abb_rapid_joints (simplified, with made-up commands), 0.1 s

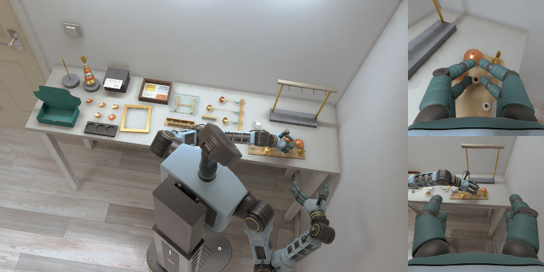R joints -16 23 69 144 -76 92 -116, 332 -331 272, 76 56 -34, 59 -81 0, 112, tips 19 -66 131, 19 66 131, -19 66 131, -19 -66 131. L joints 48 3 -62 77 13 -50 125, 610 -128 63, 70 -46 -55, -55 -84 0, 4, tips 19 12 130, 19 -9 129, -19 -13 131, -19 14 131. Torso joints 692. Base. Camera -464 -308 1608, 45 29 -85, 63 -77 6
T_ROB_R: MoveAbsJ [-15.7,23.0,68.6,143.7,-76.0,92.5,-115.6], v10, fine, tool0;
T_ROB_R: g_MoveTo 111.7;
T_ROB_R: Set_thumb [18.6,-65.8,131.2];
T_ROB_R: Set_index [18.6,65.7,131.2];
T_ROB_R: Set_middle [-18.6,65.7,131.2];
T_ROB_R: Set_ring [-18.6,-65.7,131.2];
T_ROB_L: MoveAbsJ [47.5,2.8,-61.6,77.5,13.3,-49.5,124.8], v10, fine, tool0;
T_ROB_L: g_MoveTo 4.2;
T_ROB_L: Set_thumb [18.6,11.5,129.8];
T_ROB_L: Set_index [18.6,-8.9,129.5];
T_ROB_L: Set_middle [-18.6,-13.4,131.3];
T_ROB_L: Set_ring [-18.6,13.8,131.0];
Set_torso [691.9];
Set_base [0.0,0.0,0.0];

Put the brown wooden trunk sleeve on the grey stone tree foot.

T_ROB_R: MoveAbsJ [-15.7,22.9,68.6,143.8,-76.1,92.5,-115.6], v10, fine, tool0;
T_ROB_L: MoveAbsJ [49.7,5.0,-60.3,82.7,17.5,-53.8,122.7], v300, fine, tool0;
T_ROB_L: g_MoveTo 0.0;
T_ROB_L: Set_thumb [18.6,3.9,126.7];
T_ROB_L: Set_index [18.6,3.7,123.8];
T_ROB_L: Set_middle [-18.6,2.8,123.6];
T_ROB_L: Set_ring [-18.6,-2.4,123.4];
Set_base [0.0,-0.1,0.0];
